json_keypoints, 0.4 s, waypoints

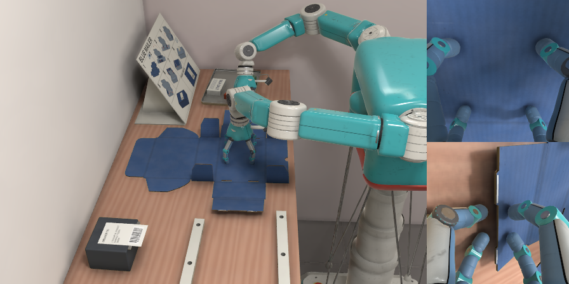R 475 -306 912, 0 52 -86, 70 61 37, 33, tips 0 -24 123, 23 0 123, 0 23 123, -23 0 123. L 482 -44 904, 1 -1 -100, -71 70 -1, 100, tips 0 57 123, 57 0 123, 0 -56 123, -57 0 123. Base. Camera 411 1330 1928, 9 -81 -58, -100 -8 -4
{"right": {"points": [475.2, -367.4, 1015.3, 456.5, -321.8, 902.7, 493.9, -289.2, 922.3], "thumb": [0.0, -23.6, 123.1], "index": [23.5, 0.0, 123.0], "middle": [0.0, 23.2, 122.9], "ring": [-23.2, 0.0, 122.9]}, "left": {"points": [480.8, -43.1, 1024.3, 439.2, -1.8, 903.7, 524.2, -86.1, 904.9], "thumb": [0.0, 56.8, 123.0], "index": [56.6, 0.0, 122.7], "middle": [0.0, -56.4, 123.3], "ring": [-57.2, 0.0, 122.7]}, "base": [0.0, 0.0, 0.000]}

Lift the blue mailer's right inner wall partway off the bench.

{"right": {"points": [479.2, -365.9, 1014.0, 460.3, -321.5, 900.9, 498.1, -288.8, 920.1], "thumb": [0.0, -24.4, 123.0], "index": [23.6, 0.0, 123.1], "middle": [0.0, 23.5, 123.0], "ring": [-23.6, 0.0, 123.0]}, "left": {"points": [481.6, -43.6, 1012.9, 439.3, -1.4, 892.8, 524.5, -86.0, 893.1], "thumb": [0.0, 56.4, 122.8], "index": [56.3, 0.0, 123.2], "middle": [0.0, -57.4, 123.3], "ring": [-56.3, 0.0, 123.2]}}
